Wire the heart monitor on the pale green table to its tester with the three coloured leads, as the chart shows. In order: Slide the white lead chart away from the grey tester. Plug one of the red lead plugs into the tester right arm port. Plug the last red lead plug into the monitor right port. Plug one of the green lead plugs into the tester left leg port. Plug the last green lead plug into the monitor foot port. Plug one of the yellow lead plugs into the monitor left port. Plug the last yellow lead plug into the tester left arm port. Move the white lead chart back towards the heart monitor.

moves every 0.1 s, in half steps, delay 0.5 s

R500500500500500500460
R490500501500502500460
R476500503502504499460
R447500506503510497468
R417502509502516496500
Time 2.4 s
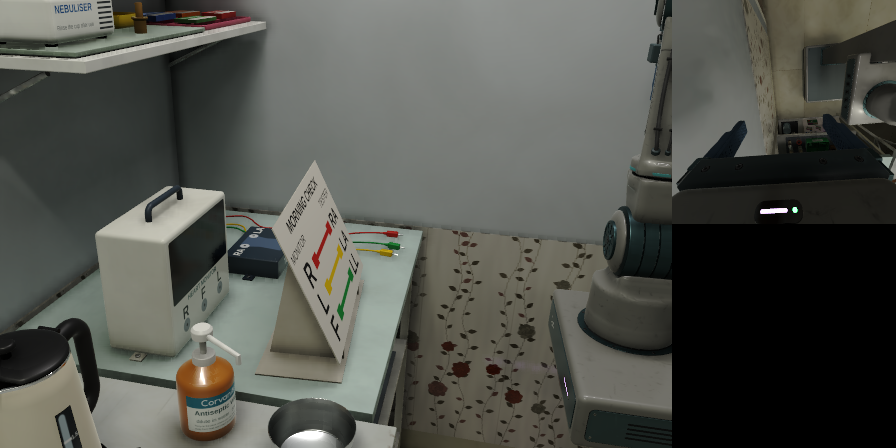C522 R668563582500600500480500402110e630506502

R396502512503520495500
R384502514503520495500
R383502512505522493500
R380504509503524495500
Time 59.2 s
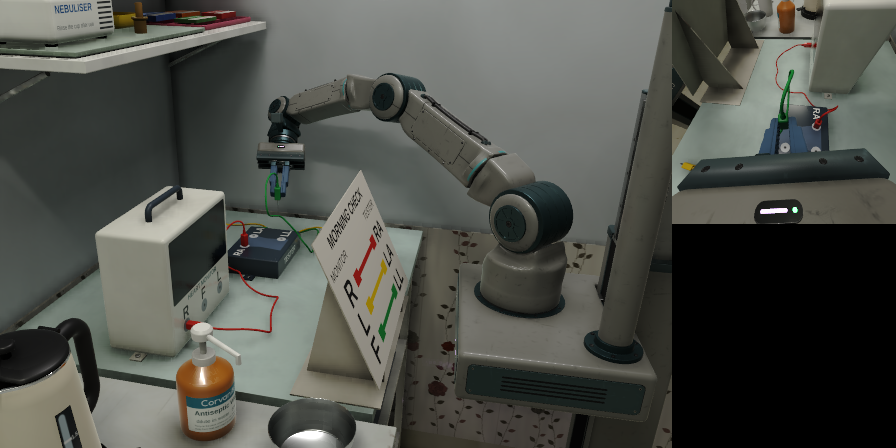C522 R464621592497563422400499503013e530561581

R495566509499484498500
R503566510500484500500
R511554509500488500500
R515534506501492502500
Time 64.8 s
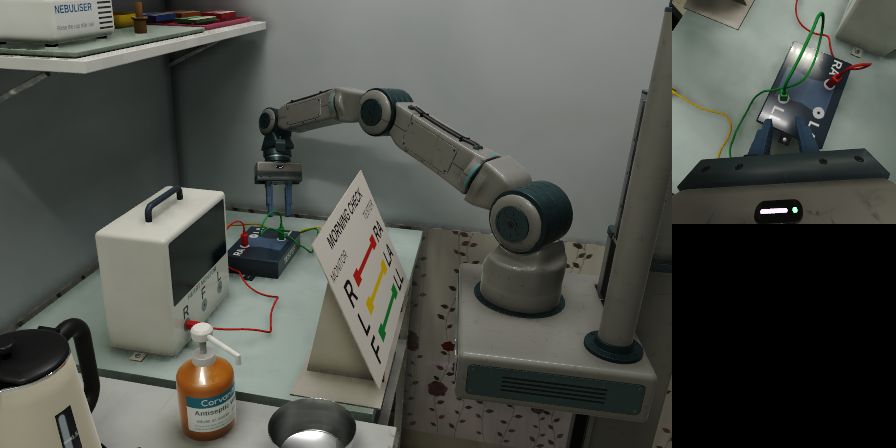C522 R463640608506587451404491472032e524568579

R490502522519470520500
R490502522519470520500
R488504523519470520500
R488506523521470522500
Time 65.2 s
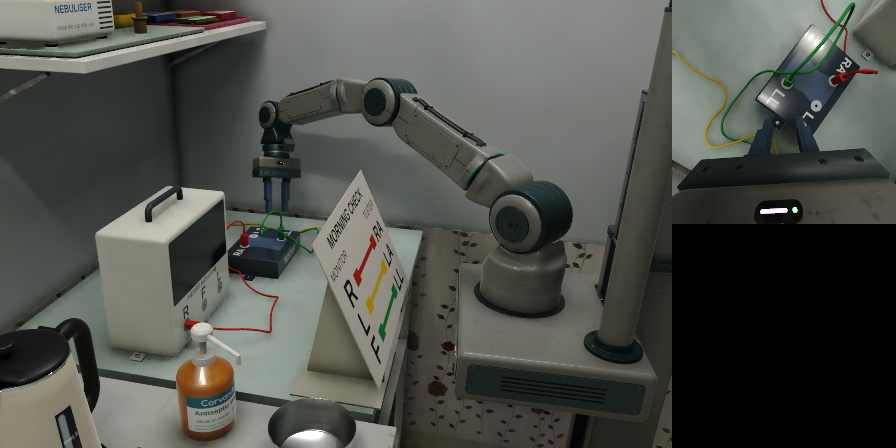C522 R461639613501593464415482451032e525562577

R488508523521470522500
R490510522519470520500
R487512522519470520500
R490514522519470520500
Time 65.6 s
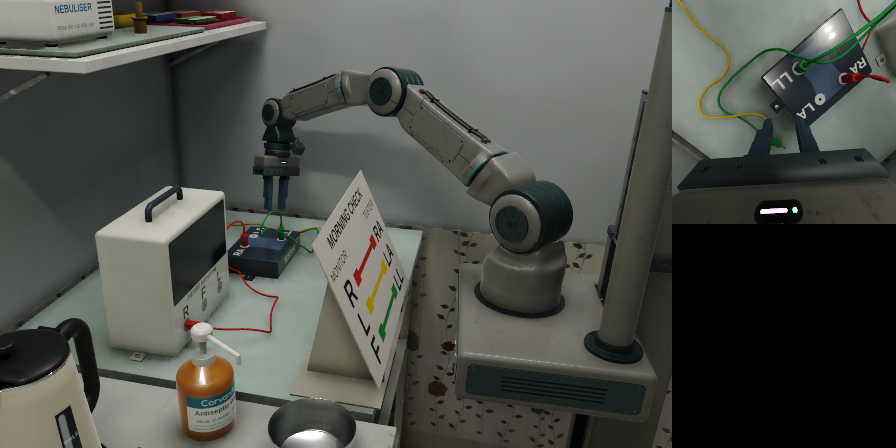C522 R459639617494597476430479432032e528557576

R490516522519470520500e528496518
R488518520519470520500
R487520522518470521500
R487520519518472519500
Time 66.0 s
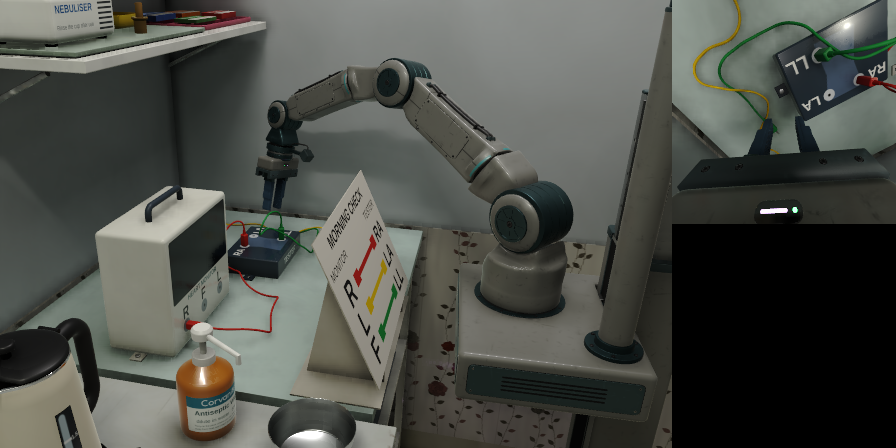C522 R456641622482598488452481414032e532553577

R490520519518474519500
R490516513516476516500
R495514512512482514500
R494510508508486509500
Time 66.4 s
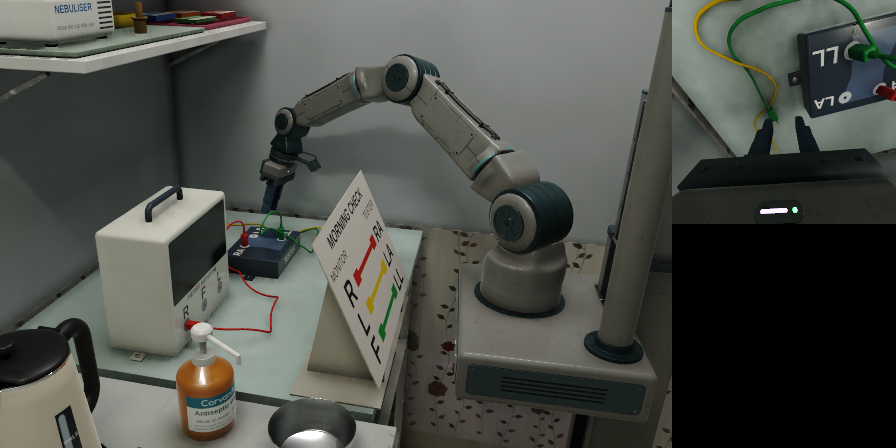C522 R454644626471596496470487405032e536552580

R495508504505492506500
R498504504504496505500
hold
hold
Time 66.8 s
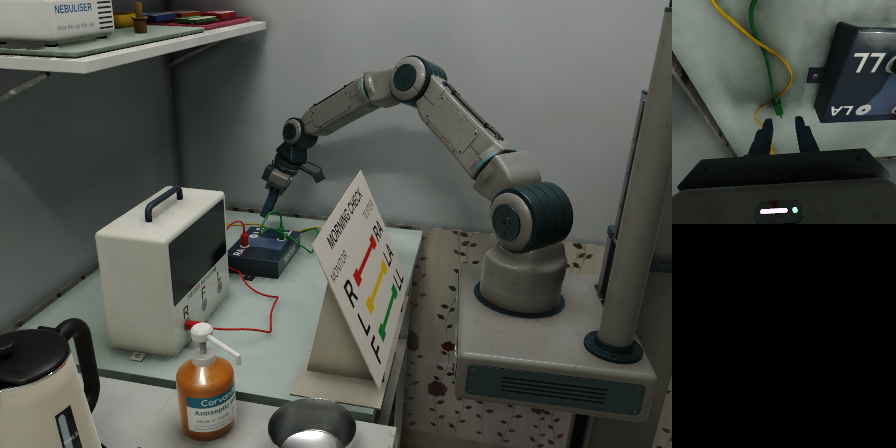C522 R452648630459591501492497400032e541555585

hold
R493512501500498500493
R487526503500496500500
R486542502
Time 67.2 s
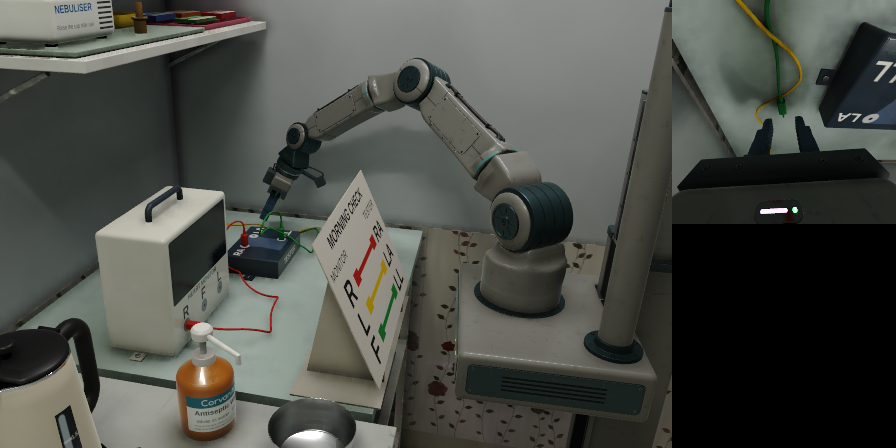C522 R451649631455589501497500400032e543556586

R491544502500498500500
R497536500
R500524500
R500510500
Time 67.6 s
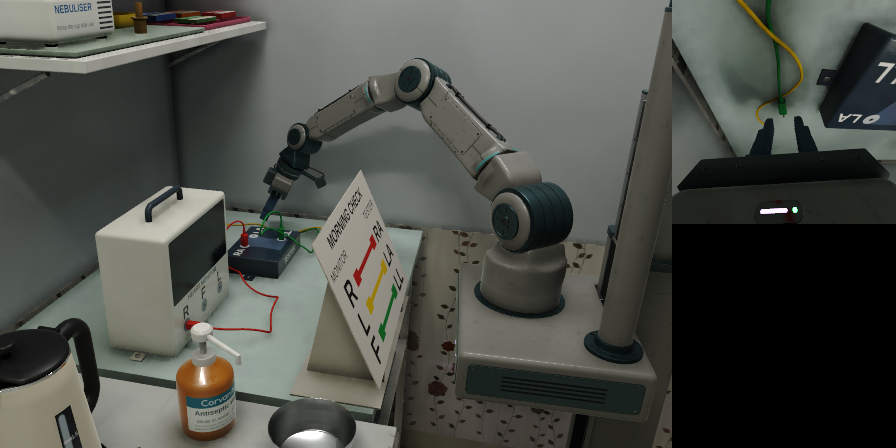C522 R451650631454589501497500400025e543556587

hold
hold
R500500500500500500475
hold
